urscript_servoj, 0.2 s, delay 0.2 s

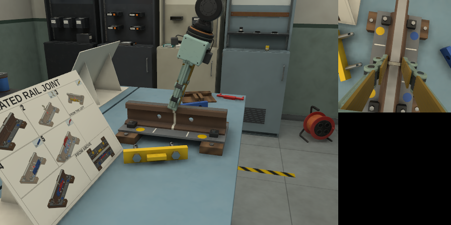R joints 0 42 108 -1 11 0, 878 -2 133, 32 0 -95, 0 -100 0, 38. Torso joints 157. Camera 631 1007 470, 24 -91 -34, -97 -26 0
servoj([0.0018, 0.7308, 1.8875, -0.0101, 0.2002, 0.0084])
rq_move(200)
set_torso([0.157])

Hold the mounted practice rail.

servoj([0.0020, 0.7303, 1.8886, -0.0094, 0.1989, 0.0077])
rq_move(183)
